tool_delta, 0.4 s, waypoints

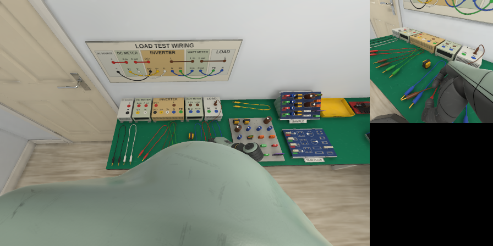R 152 833 254, -41 89 -22, -31 9 94, 18, tips 22 31 129, 23 82 130, 8 52 90, -14 48 80. Base. Head 15 61. Camera 889, 0 88 48, 100 0 0

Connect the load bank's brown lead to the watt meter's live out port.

R534504559502500500501t500500500i500500500m500500499r500501499 B500500500 E501500
